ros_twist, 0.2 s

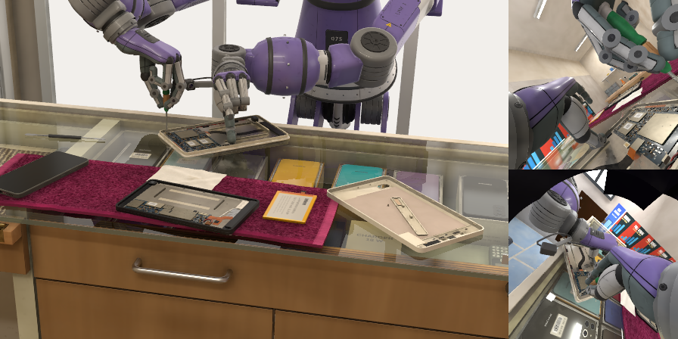R 602 -250 65, 8 13 -99, 3 99 13, 0, tips 16 38 124, 24 53 125, 6 54 125, -10 43 56. L 651 -117 46, 71 28 -64, -64 -11 -76, 46, tips 14 -6 123, 15 -90 124, 6 -44 74, -10 -40 66. Camera 1964 187 538, -90 -18 -39, -20 98 2

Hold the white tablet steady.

right_twist: {linear: {x: 0.000, y: -0.004, z: 0.000}, angular: {x: 0.01, y: -0.03, z: 0.44}}
right_gripper: {position: 0.000}
right_thumb: {thumb_x: -0.005, thumb_y: 0.001, thumb_z: 0.003}
right_index: {index_x: 0.000, index_y: 0.000, index_z: 0.000}
right_middle: {middle_x: 0.000, middle_y: 0.000, middle_z: 0.000}
right_ring: {ring_x: 0.000, ring_y: 0.000, ring_z: 0.000}
left_twist: {linear: {x: 0.000, y: 0.000, z: 0.000}, angular: {x: 0.00, y: 0.00, z: 0.00}}
left_gripper: {position: 0.053}
left_thumb: {thumb_x: 0.003, thumb_y: 0.006, thumb_z: -0.005}
left_index: {index_x: 0.000, index_y: 0.000, index_z: 0.000}
left_middle: {middle_x: 0.000, middle_y: 0.000, middle_z: 0.000}
left_ring: {ring_x: 0.000, ring_y: 0.000, ring_z: 0.000}
